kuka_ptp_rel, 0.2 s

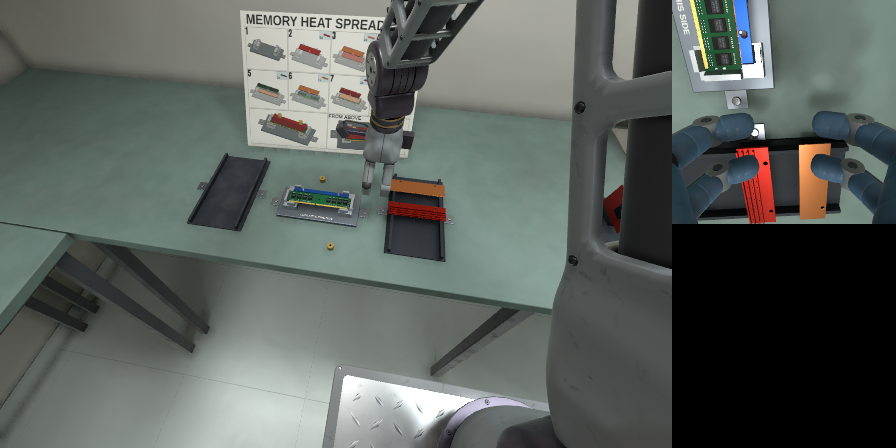R joints -22 33 112 0 33 24, 749 196 58, 2 1 -100, 100 -2 2, 40, tips 18 -28 130, 18 28 130, -18 28 130, -18 -28 131. Torso joints 435. Camera 272 203 546, 58 10 -81, 17 -98 0

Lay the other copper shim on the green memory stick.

PTP_REL {A1 4.44, A2 0.70, A3 -0.56, A4 -0.34, A5 0.17, A6 -4.68}
GRIP(39.9)
